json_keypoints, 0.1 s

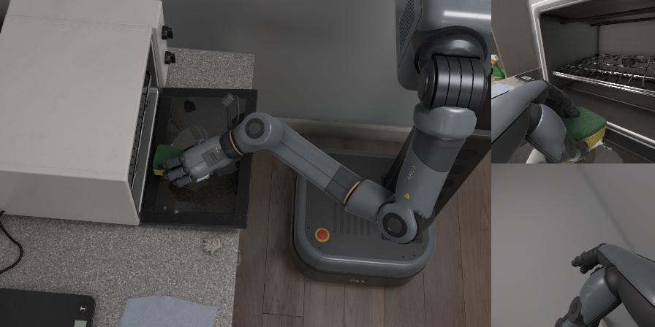R 533 -111 1385, 58 80 -14, 77 -48 43, 96, tips 17 -13 122, 29 106 124, 6 107 125, -18 107 121. L 570 222 935, 57 -23 -79, -60 -78 -20, 40, tips 17 -19 124, 26 -73 125, 6 -78 125, -15 -72 121. Camera 419 884 2312, 0 -44 -90, -100 -8 4
{"right": {"points": [463.4, -207.2, 1402.2, 488.6, -83.1, 1360.6, 577.5, -138.8, 1410.2], "thumb": [16.8, -12.7, 121.9], "index": [29.1, 105.9, 123.5], "middle": [5.6, 107.0, 124.6], "ring": [-18.0, 106.8, 121.1]}, "left": {"points": [501.7, 249.8, 1030.1, 551.6, 198.4, 929.2, 587.5, 245.1, 941.1], "thumb": [17.0, -19.1, 123.5], "index": [25.9, -73.4, 124.6], "middle": [5.6, -78.0, 125.3], "ring": [-14.8, -72.1, 121.4]}}

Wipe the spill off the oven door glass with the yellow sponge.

{"right": {"points": [463.7, -207.6, 1402.0, 488.9, -83.5, 1360.5, 577.8, -139.2, 1410.0]}, "left": {"points": [502.2, 237.2, 1029.0, 555.8, 190.6, 929.5, 584.0, 227.2, 938.7], "thumb": [17.1, -22.5, 123.6], "index": [25.9, -73.9, 124.1], "middle": [5.6, -73.9, 124.3], "ring": [-15.0, -70.1, 120.8]}}
